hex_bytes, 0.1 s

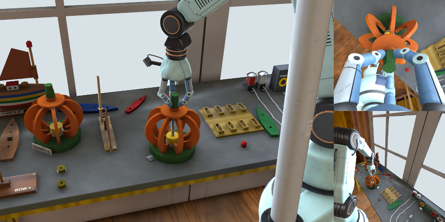R 38 548 886, 0 100 0, 79 0 61, 19, tips 0 -17 146, 15 7 146, -15 11 146. Base. Camera 737, 2 55 83, 100 -3 0

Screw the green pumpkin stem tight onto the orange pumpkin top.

800800800800800800CD5800800800800800800800800800800800800
